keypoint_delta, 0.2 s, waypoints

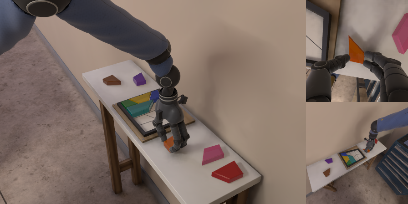R 36 791 873, 2 100 -3, 65 -3 -76, 38, tips 0 -31 176, 15 30 178, -15 29 178. Base. Camera 820, -2 58 82, 100 3 0

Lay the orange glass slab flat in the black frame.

R500499500510499489490500512t500525491i500479494m500479493 B500500500
